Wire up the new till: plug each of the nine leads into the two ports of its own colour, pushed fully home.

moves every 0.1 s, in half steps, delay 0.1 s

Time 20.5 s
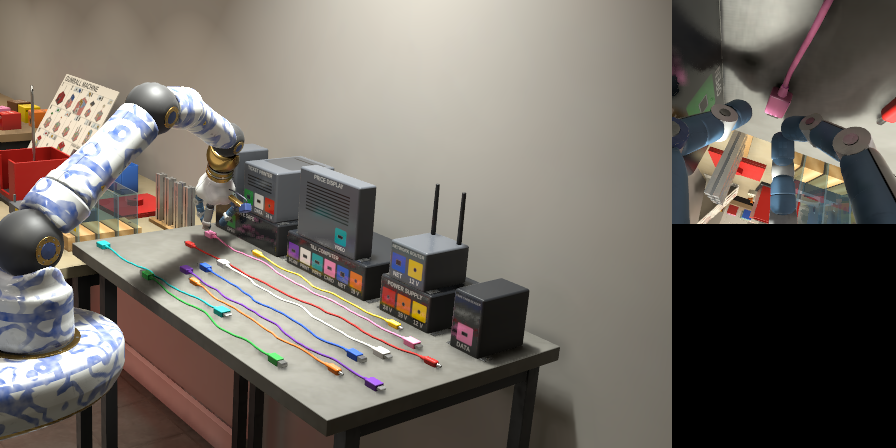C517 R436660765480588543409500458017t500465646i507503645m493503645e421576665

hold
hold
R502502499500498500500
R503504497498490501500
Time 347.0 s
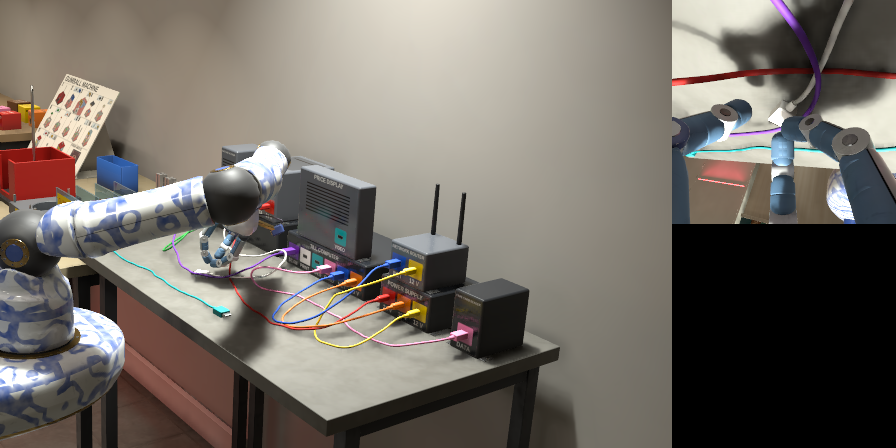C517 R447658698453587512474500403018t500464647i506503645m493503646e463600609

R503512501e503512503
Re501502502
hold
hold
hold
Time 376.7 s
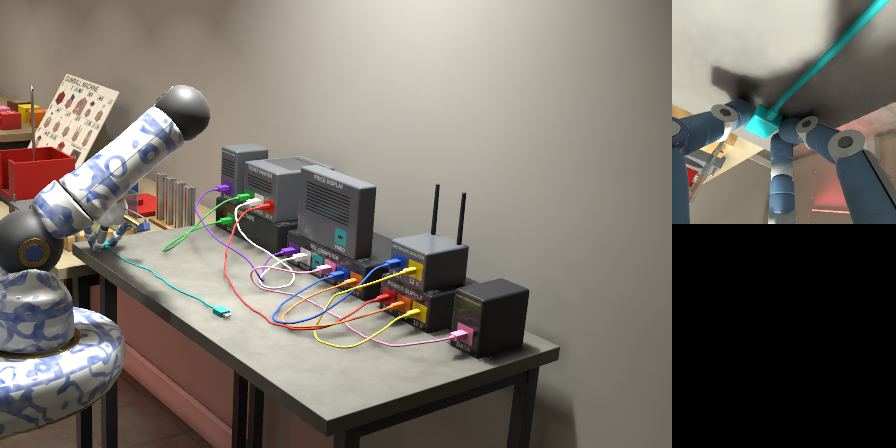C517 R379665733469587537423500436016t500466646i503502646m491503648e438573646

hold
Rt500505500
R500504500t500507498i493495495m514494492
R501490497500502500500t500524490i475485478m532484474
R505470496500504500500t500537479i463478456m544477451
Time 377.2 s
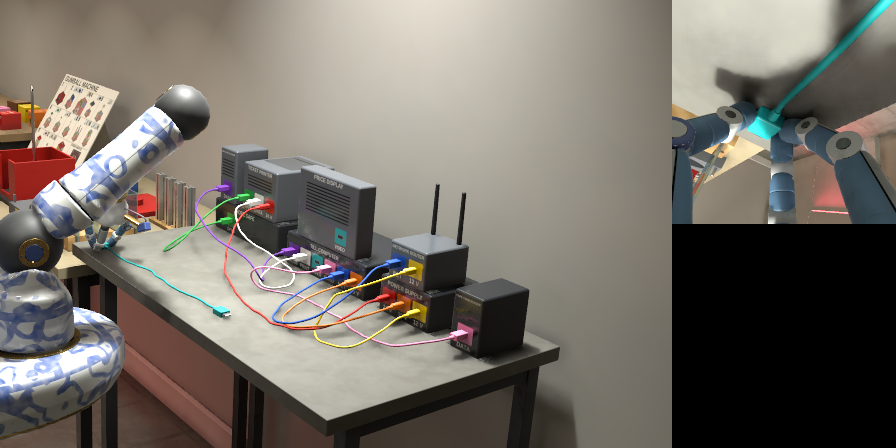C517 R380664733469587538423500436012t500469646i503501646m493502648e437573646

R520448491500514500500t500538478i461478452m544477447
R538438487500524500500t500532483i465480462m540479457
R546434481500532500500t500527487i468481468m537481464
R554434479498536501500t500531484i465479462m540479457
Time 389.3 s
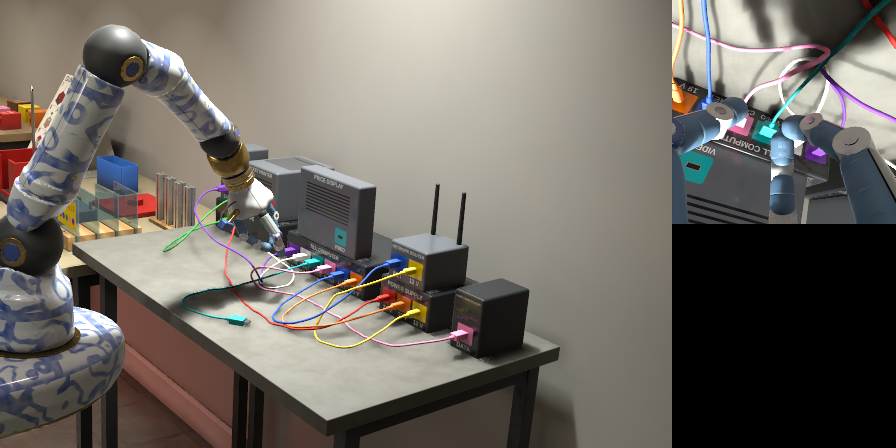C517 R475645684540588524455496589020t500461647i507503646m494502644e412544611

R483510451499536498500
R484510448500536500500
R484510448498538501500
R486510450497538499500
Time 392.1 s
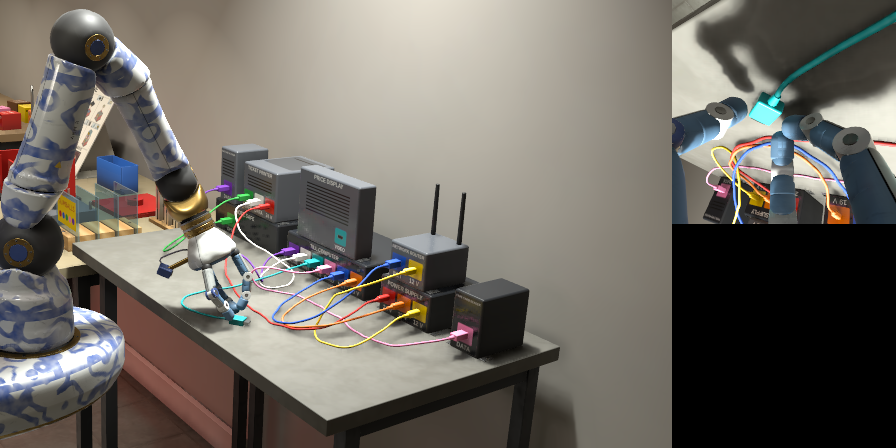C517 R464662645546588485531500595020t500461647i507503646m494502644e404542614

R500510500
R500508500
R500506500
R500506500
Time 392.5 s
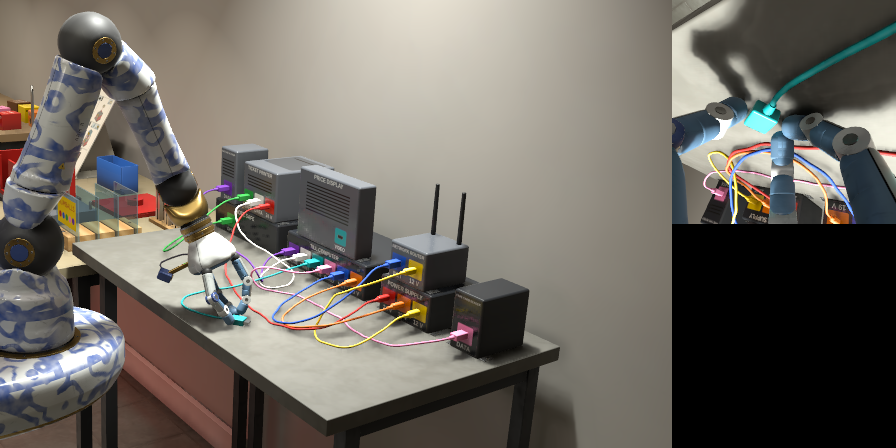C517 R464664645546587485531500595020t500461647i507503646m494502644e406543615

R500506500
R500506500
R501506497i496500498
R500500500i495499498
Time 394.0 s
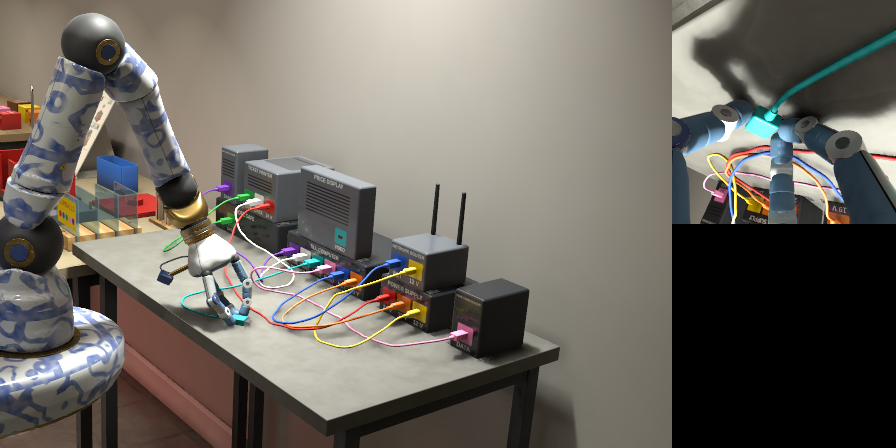C517 R464665645546587484531501595016t500466647i503502646m491503649e407543615

Rt500505500
R502504499t500506500
R503490501502498499500t500509497i490494494m516493491
R505472502502494499500t500525489i473484476m534483472
R508454504500484500500t500536480i461478455m543476451
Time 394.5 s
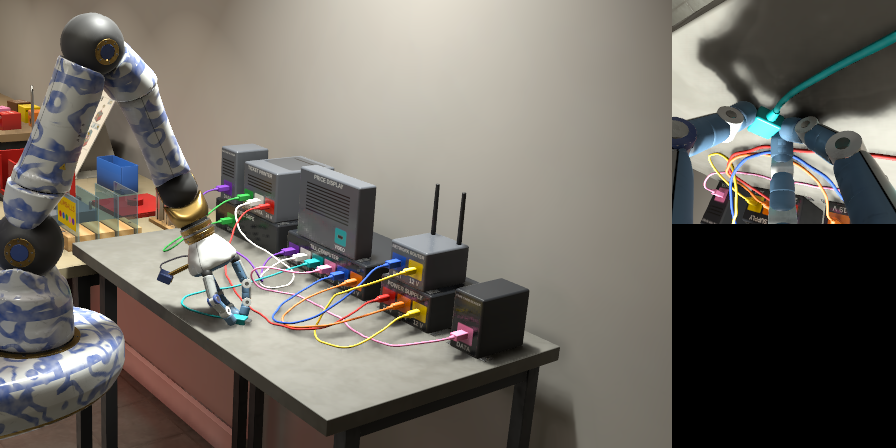C517 R464663645546587485530501595013t500469647i504502647m493503649e404542614

R511446507500476500500t500530485i465481464m538479461
R514446510498470501500i466481466m538480462
R517448511499466503500
R519450512501464502500
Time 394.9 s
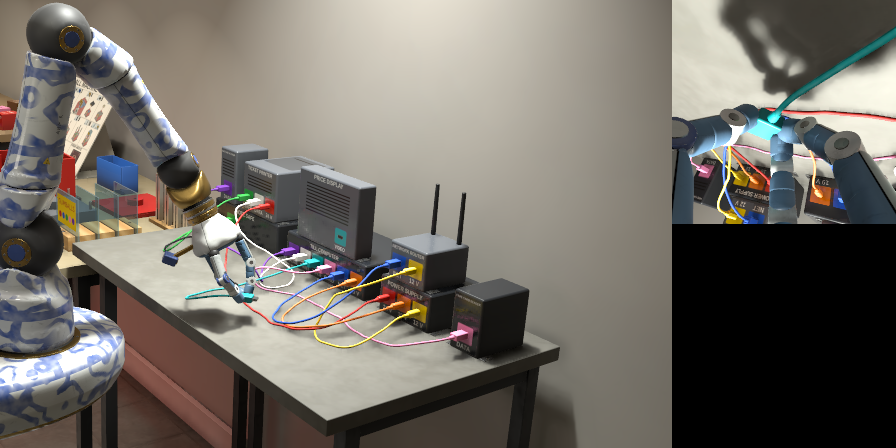C517 R467652647548588494511501599010t500471646i503501646m494502648e389539613

R519452512500462500500
R521454516500462500500
R523460524500462500500
R533474546500462500500
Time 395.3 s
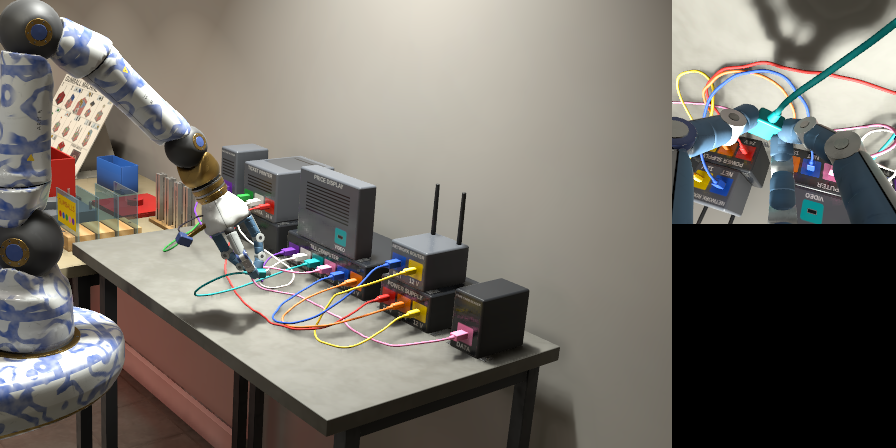C517 R472641651548588508483500599010t500471646i503501646m494502648e383539613

R540490566503464501500
R546498577503464501500t500530485i465480463m540479459
R546498577503462501500t500534481i462478456m543477452
R552498575503462501500t500537478i460477450m545476445e591518493
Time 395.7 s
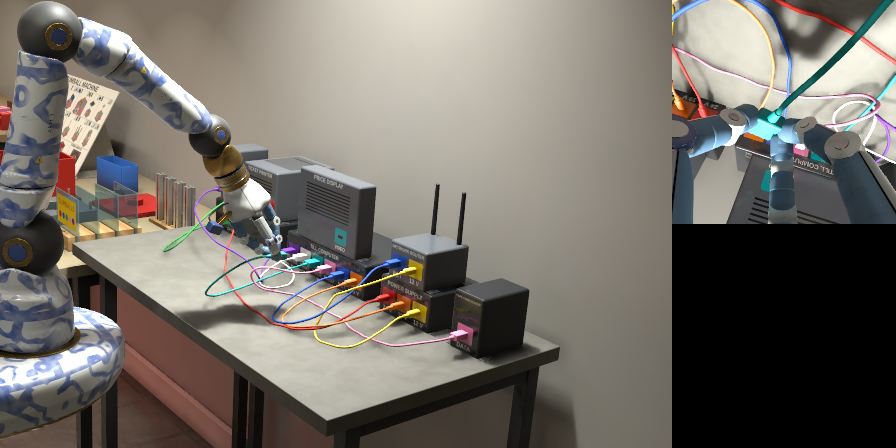C517 R481639665543588522457499590010t500471646i503501646m494502648e398540613

R559498572503466501500t500539476i459476447m546476442e596526489
R562500561502476499500
R556502550502484499500t500538477i459476447
R543502538
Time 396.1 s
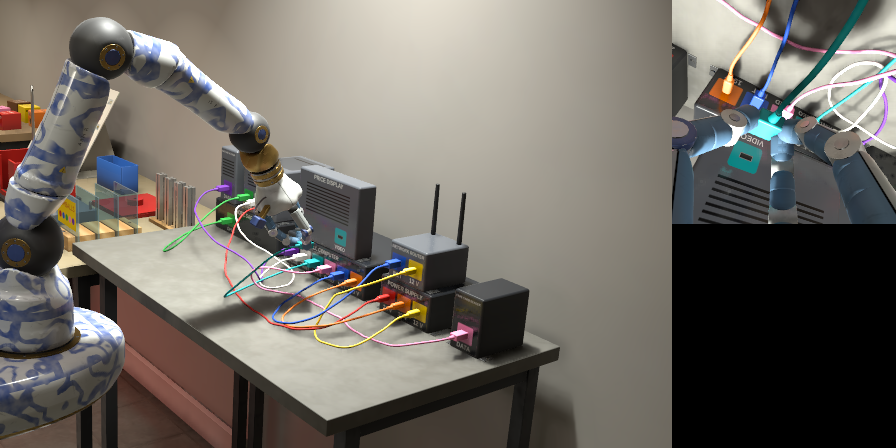C517 R493639680536588531439497579009t500472645i503502646m494502648e417547612

R532504525502498499500
R517502513
R506500504t500534481i462478455m543477451
Rt500528486i466480465m539479461
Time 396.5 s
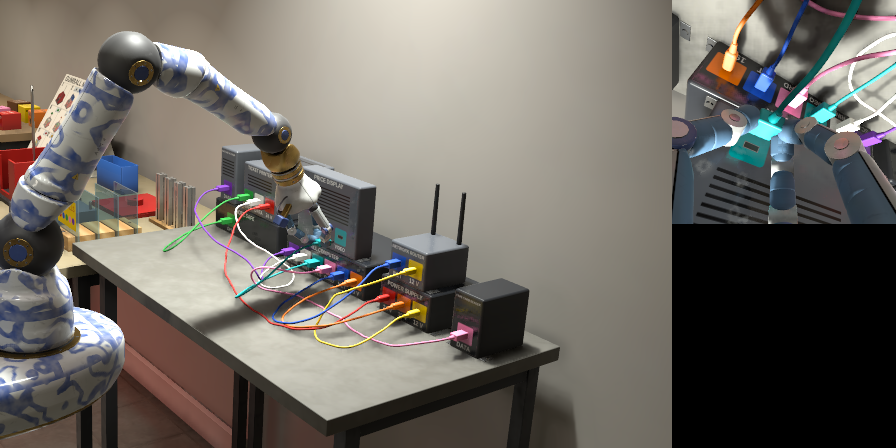C517 R499639684535588532437497578009t500472645i503502646m494502648e421549614

Rt500527487i466480467m538480463
Ri467481467
R501498504501500497500t500526488i468481469m537480465
R505498507503500497500t500525489i469482470m536481467
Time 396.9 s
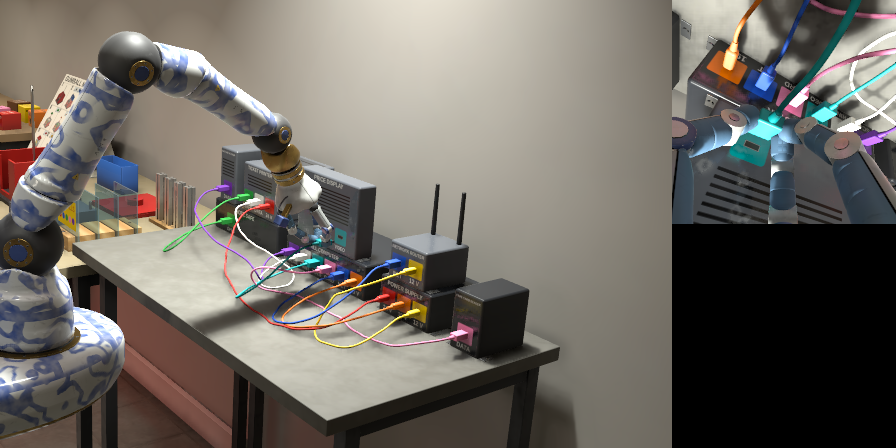C517 R499639685536587533437497578010t500471645i503502646m494502648e421549614

R506498506t500524489i469482471m535481468
R506498506501500497500i470482472
R505498507503500497500m534482469
R505498507t500523490i470483473m534482470
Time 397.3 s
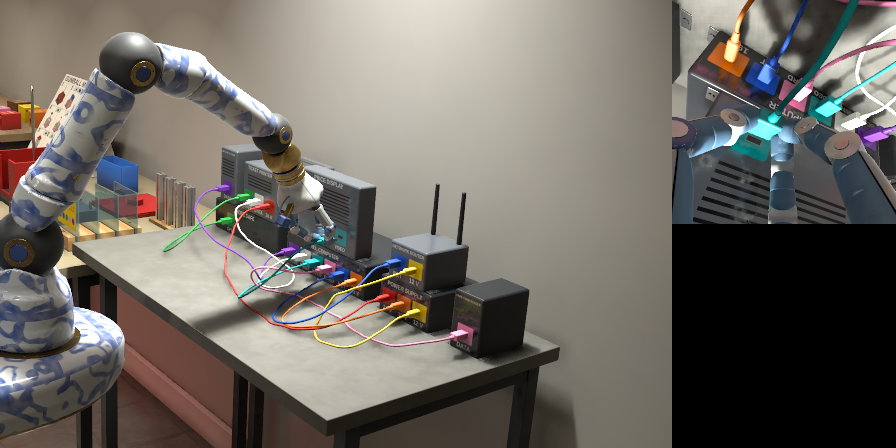C517 R500639686538586535437497578010t500471645i503502646m494502648e422549614

R505498509503500497500
R505498509i471483473
R506498506
R508500506i471483474
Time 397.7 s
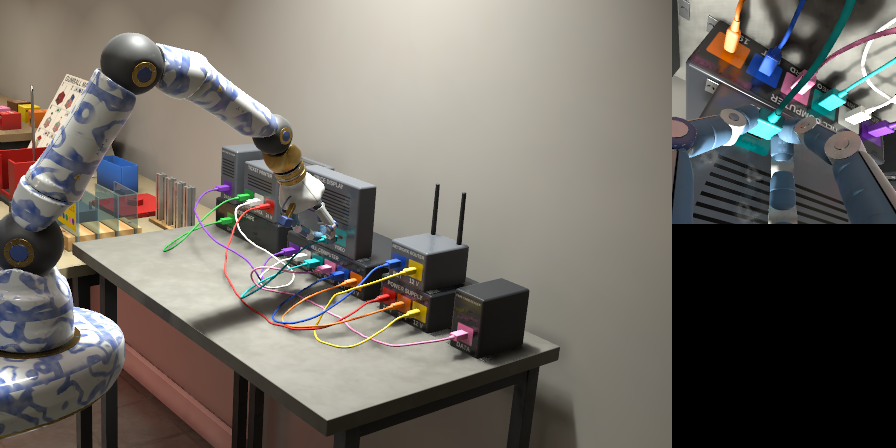C517 R502638688539585536437496578010t500471645i503502646m494502648e423550615

R509500507
R507500508
R507500508
R510500509t500525489i469482471m535481468
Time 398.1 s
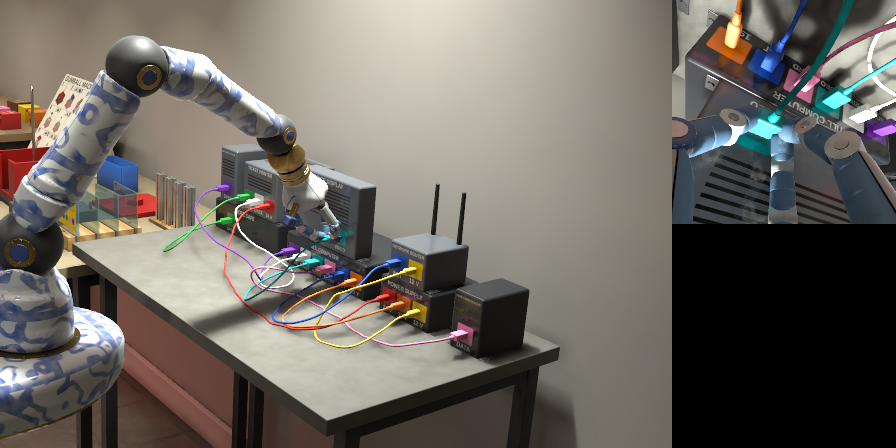C517 R503639689539585535437496578010t500471645i503502646m494502648e424551616

R497500499t500528487i466481467m538480463
R497500497
hold
hold
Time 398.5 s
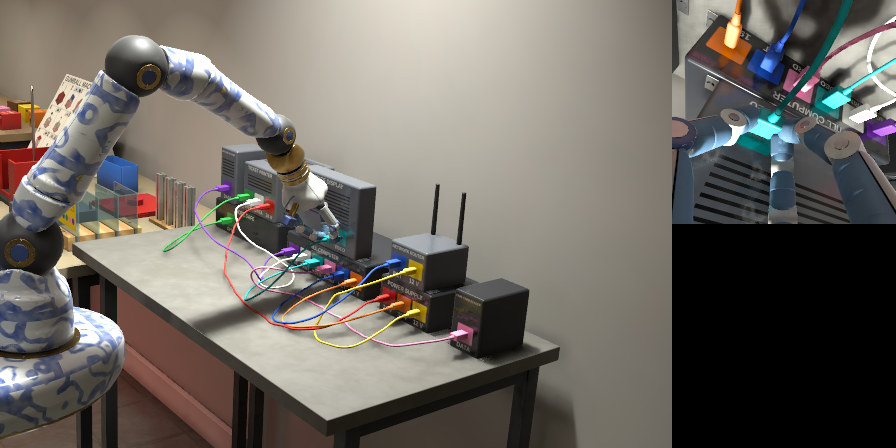C517 R503639689539585535437496578010t500471645i503502646m494502648e424551616

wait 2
R504498499t500532483i463479459m541478455
hold
R501498504
R498500507
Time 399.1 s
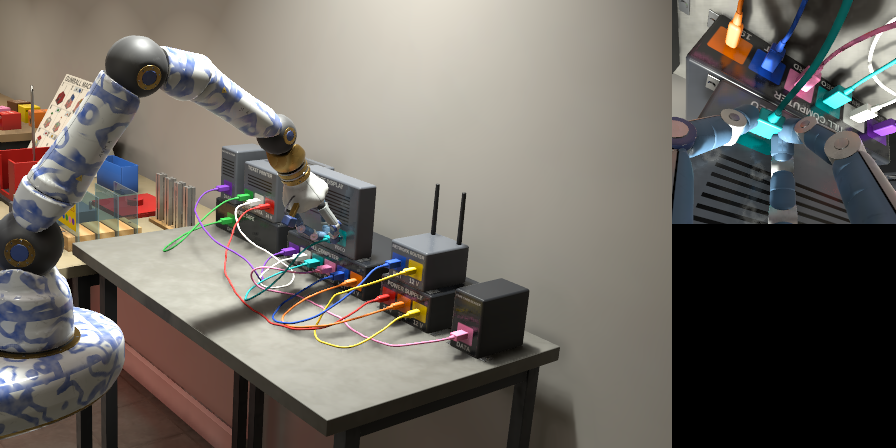C517 R503639689539585536437496578010t500471645i503502646m494502648e424551616

R502500506
R505498502
R507498502
R508500504
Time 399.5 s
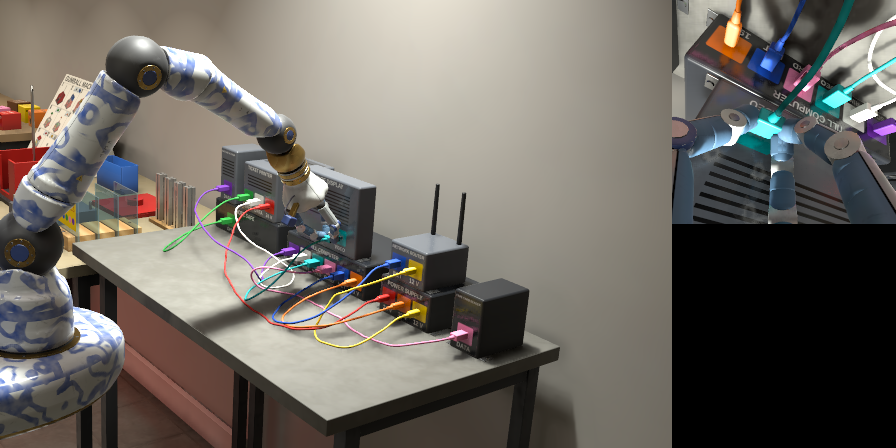C517 R503639689539585535437496578010t500471645i503502646m494502648e424551616

R506500504
hold
hold
R509502507497500497500t500537478i459477449m544476445
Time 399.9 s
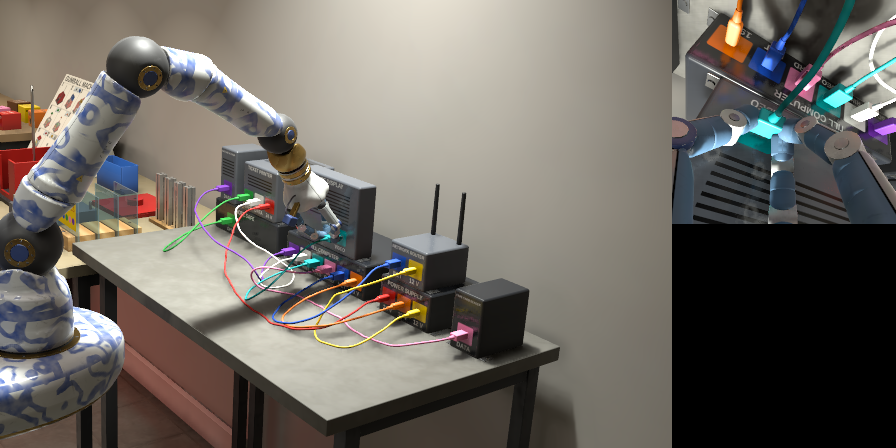C517 R503639690539585535437496578010t500471645i503502646m494502648e424551616

R513502512496500495500t500538477i459476447m545475443
R515500512503498501500m545475442
R517500511510498509500
R517502511507492502500t500538477
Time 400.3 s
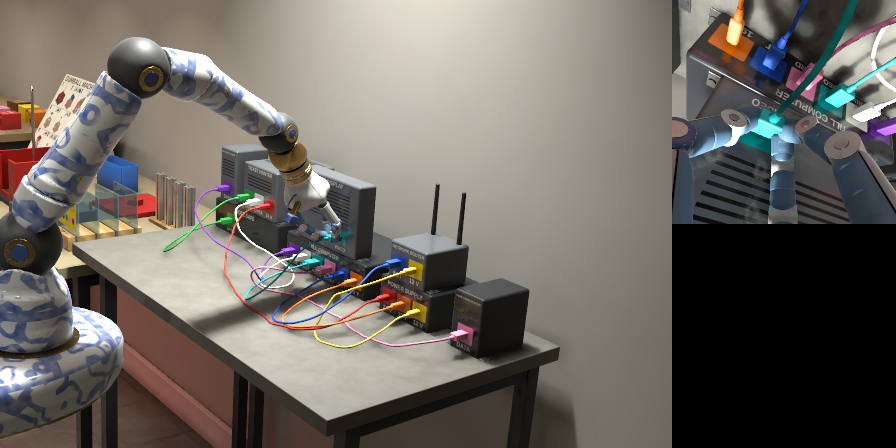C517 R504639690537586536438494578009t500472645i504501646m495502648e426552616

R515504512501490491500i458476446
R513502512499502492500
R514500516499514498500
R514500514500504500500
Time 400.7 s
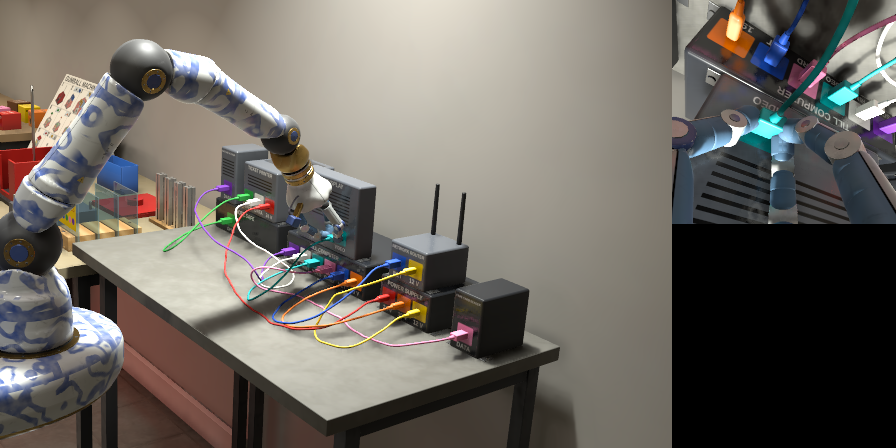C517 R505639691540585534440496580009t500472645i504502646m495502648e425552618

R514500510500488500500
R514500510501490497500
R512500511501498497500
R507500508
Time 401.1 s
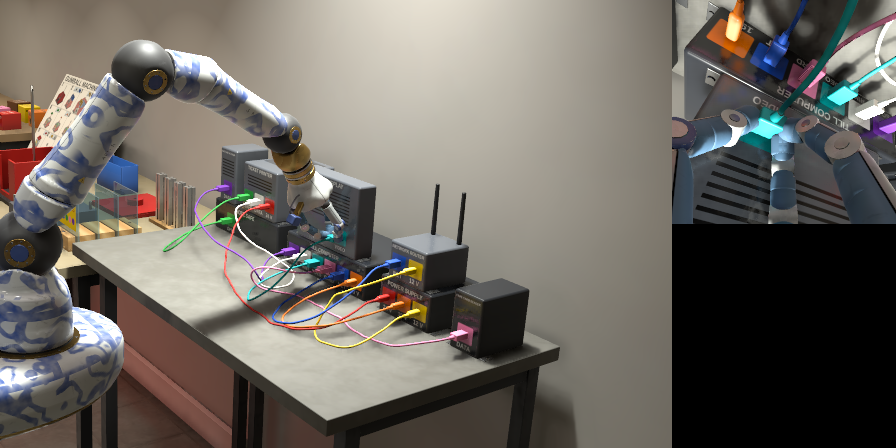C517 R505639691538585535438496578009t500472645i504502646m495502648e426552617

R503500503501498497500
R503500503
hold
hold
Rt500500499i482490485m522489481
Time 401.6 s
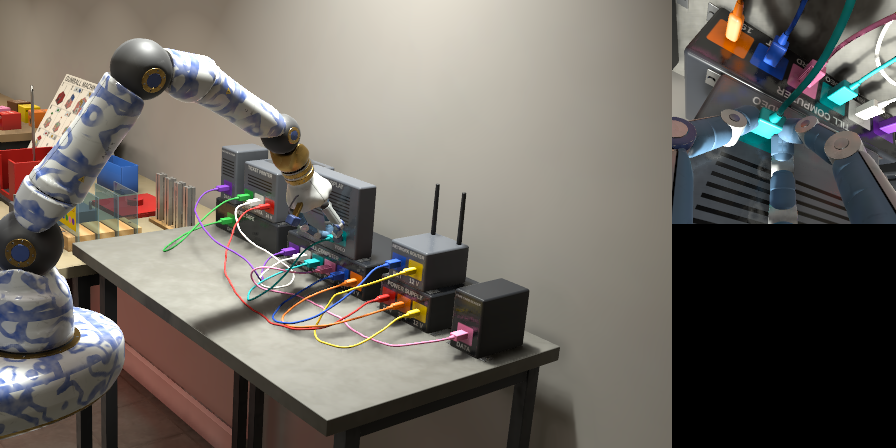C517 R505639691539585535437496578009t500472645i503502646m495502648e426552617

Rt500486500i501501498m502501496
Rt500482499i500501498
Rt500484499
Rt500498500m503501497
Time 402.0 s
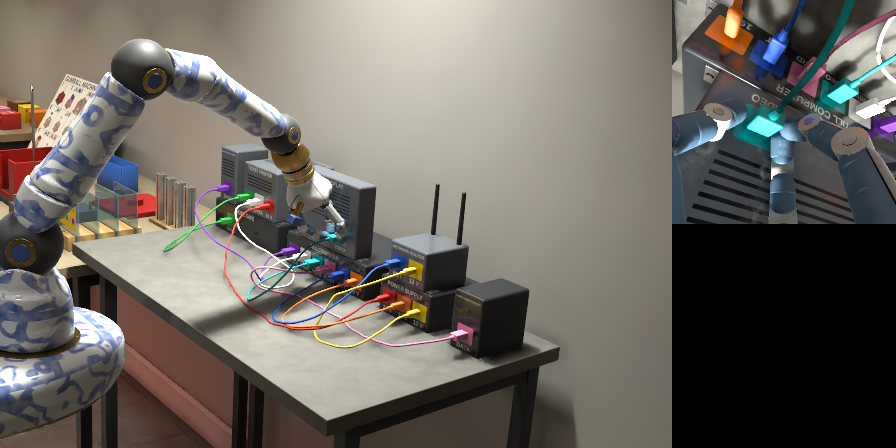C517 R505639691539585536437496578023t500455644i507503645m494503645e426552617

Rt500509501m505499497
Rt500512501m506498496
Rm508497496
Rt500504500m509496495
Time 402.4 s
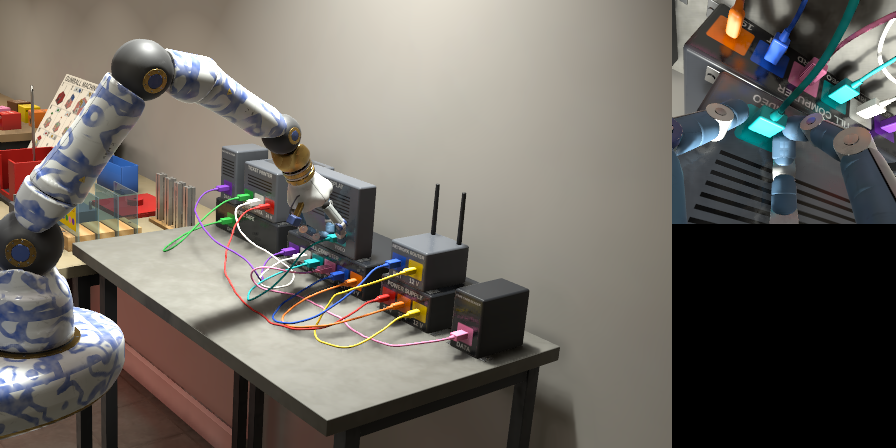C517 R505639691539585536437496578017t500465645i507503646m495503644e426552617

Rm510496495
hold
Rt500499500m504498498
R499498496t500497501m501499499
R491490493t500496501m500500499
R480478486498500501500t500496501m501500499
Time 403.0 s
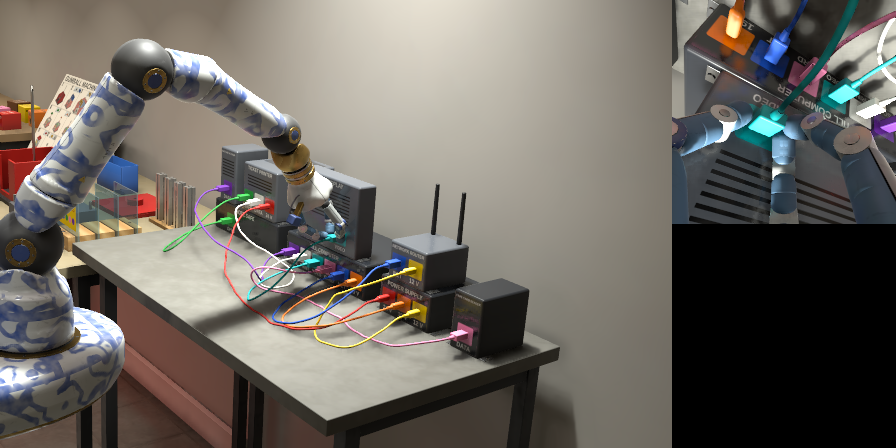C517 R504638691539585536437496578018t500464646i508503646m495502645e425551616

R465472474495500504500
R451474464491500510500
R440474455488500513500
R433474449486500515500t500499500
